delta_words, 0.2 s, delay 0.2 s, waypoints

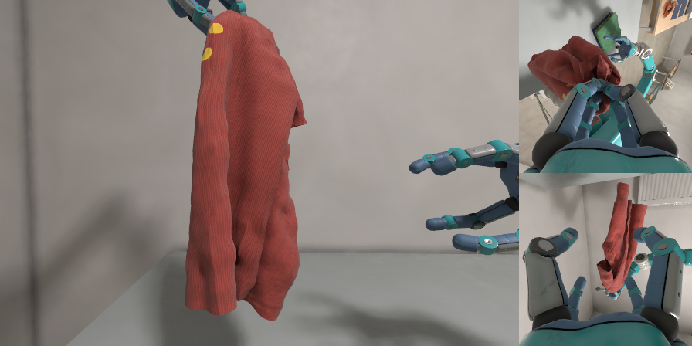R 206 39 266, -92 25 30, -39 -70 -60, 90, tips 0 -52 123, 52 0 124, 0 51 123, -52 0 124. L -30 -180 320, 70 71 -9, 59 -50 63, 0, tips 0 2 123, 7 0 125, 0 -11 124, -9 0 125. Base. Head 3 2. Camera 325, 0 4 100, 100 0 0

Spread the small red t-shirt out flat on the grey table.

R left 10 up 10 away 10 close 10t500506500i492500500m500495500r508500500 Lt500473476i460500459m500539465r540500461 B500500500 E500500
